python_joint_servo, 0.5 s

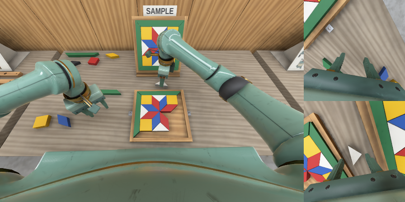R joints 65 14 -58 85 106 -134 30, 511 -69 51, 0 2 -100, 97 -22 -1, 64. L joints 58 58 -60 141 119 -128 -24, 322 225 82, 0 0 -100, -58 82 0, 56. Torso joints 317. Base. Camera 140 -1 485, 48 -1 -88, -2 -100 0
right.servo_j([1.140, 0.248, -1.017, 1.488, 1.849, -2.346, 0.521])
right.gripper.move(0.064)
left.servo_j([1.011, 1.010, -1.040, 2.453, 2.074, -2.230, -0.417])
left.gripper.move(0.056)
torso.move(0.317)
base.move(0.000, 0.000, 0.000)

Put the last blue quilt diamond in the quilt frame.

left.servo_j([0.652, 1.496, -0.784, 2.396, 1.859, -1.728, -1.172])
